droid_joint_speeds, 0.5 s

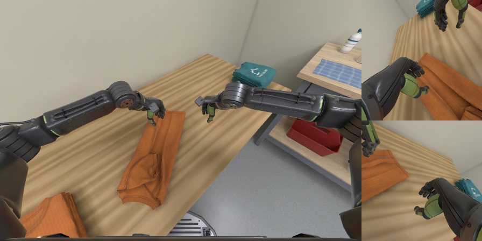R joints 84 42 -96 105 52 -60 65, 526 -118 112, -4 4 -100, 98 20 -3, 36, tips 15 21 124, 21 72 125, 4 72 125, -13 73 122, -27 75 109. L joints 65 42 -71 105 58 -64 33, 505 101 112, -7 -5 -100, -86 50 3, 36, tips 15 -21 125, 21 -72 125, 4 -72 125, -13 -73 122, -27 -75 109. Torso joints 426. Base. Head 0 50. Camera 101 0 590, 64 0 -77, 0 -100 0

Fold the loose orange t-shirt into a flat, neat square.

[-0.08, -0.50, 0.02, -0.71, 0.16, 0.17, -0.14, 0.62, 0.000, 0.000, 0.000, 0.000, 0.000, 0.000, 0.000, 0.000, 0.000, 0.000, 0.000, 0.000, 0.000, 0.000, 0.000, 0.05, -0.26, 0.03, -0.86, 0.41, 0.19, -0.70, 0.62, 0.000, 0.000, 0.000, 0.000, 0.000, 0.000, 0.000, 0.000, 0.000, 0.000, 0.000, 0.000, 0.000, 0.000, 0.000, 0.000, 0.000, 0.000, 0.000, 0.00, 0.00]
